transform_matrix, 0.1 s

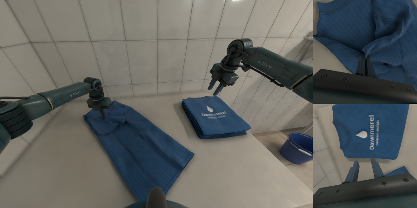R 618 -288 1024, 24 8 -97, -92 -30 -25, 34. L 614 310 856, 4 2 -100, -5 -100 -3, 3. Base. Head 0 36. Camera 117 0 1302, 81 0 -59, 0 -100 0
right matrix: 0.313 -0.920 0.237 0.618 -0.950 -0.303 0.077 -0.288 0.001 -0.249 -0.969 1.024; gripper: 0.034
left matrix: 0.998 -0.055 0.045 0.614 -0.056 -0.998 0.023 0.310 0.044 -0.026 -0.999 0.856; gripper: 0.003
base: 0.000 0.000 0.000
head: 0.001 0.629

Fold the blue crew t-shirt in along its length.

right matrix: 0.313 -0.920 0.237 0.618 -0.950 -0.303 0.077 -0.287 0.001 -0.249 -0.969 1.024
left matrix: 0.998 -0.046 0.045 0.615 -0.047 -0.999 0.024 0.309 0.044 -0.026 -0.999 0.860; gripper: 0.004
base: 0.000 0.000 -0.001
head: 0.003 0.629
